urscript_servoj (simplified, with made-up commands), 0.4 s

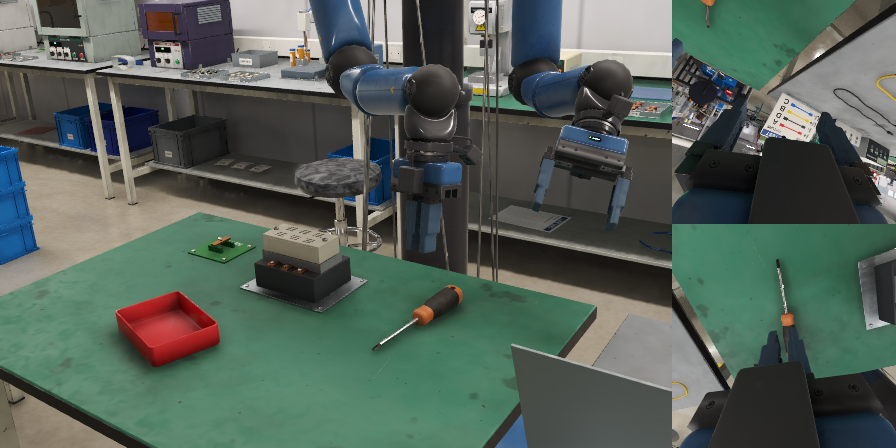R joints -32 26 74 -10 -92 64, 559 39 133, 21 -6 -98, -54 -84 -6, 14. L joints 17 -6 112 28 -66 161, 536 257 181, 71 -23 -67, 9 97 -23, 94. Torso joints 830. Base. Camera 1562 146 560, -91 -21 -36, -21 98 -5
right: servoj([-0.5569, 0.4460, 1.2986, -0.1658, -1.5979, 1.1229])
right: rq_move(218)
left: servoj([0.2997, -0.1124, 1.9610, 0.4834, -1.1557, 2.8108])
left: rq_move(0)
set_torso([0.830])
set_base([0.000, 0.000, 0.0000])

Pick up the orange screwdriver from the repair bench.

right: servoj([-0.5583, 0.4453, 1.2646, -0.1661, -1.5651, 1.1301])
right: rq_move(153)
set_base([0.000, 0.000, 0.0002])
